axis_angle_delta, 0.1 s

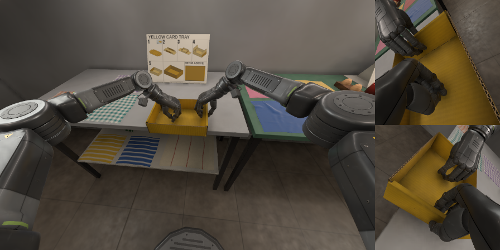R 621 -20 875, -1 0 -100, -1 100 0, 16, tips 15 33 123, 20 64 125, 4 65 125, -12 64 121, -28 62 109. L 599 132 855, 1 -1 -100, -18 98 -1, 0, tips 14 -48 117, 23 -43 123, 3 -49 123, -12 -51 121, -28 -53 109. Base. Head 6 36. Camera 160 10 1267, 70 9 -71, 10 -99 -2

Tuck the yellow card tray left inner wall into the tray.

right position: 0.2 -0.4 0.0; rotation: -0.80 0.00 -0.60 0.5; gripper: 0.1; thumb: 0.4 2.9 -1.3; index: 0.0 -1.9 -0.7; middle: 0.0 -1.0 -0.4; ring: 0.0 -0.5 -0.2; little: 0.0 0.0 0.0
left position: -0.2 0.3 -1.4; rotation: 0.75 0.65 -0.06 1.0; thumb: -0.4 0.7 0.2; index: 0.5 -0.8 0.3; middle: 0.0 -0.4 0.3; ring: 0.0 0.0 0.0; little: 0.0 0.0 0.0
base: 0.0 0.0 0.0
